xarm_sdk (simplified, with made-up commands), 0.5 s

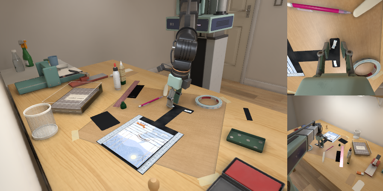R 642 380 18, 2 -21 -98, -99 -12 1, 35. Camera 1151 822 382, -56 -70 -44, -76 64 -5
arm.set_servo_cartesian([641.7, 380.4, 17.7, 179.6, -12.0, -82.9])
arm.set_gripper_position(309)

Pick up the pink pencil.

arm.set_servo_cartesian([634.6, 380.0, 16.3, 179.6, -12.0, -82.7])
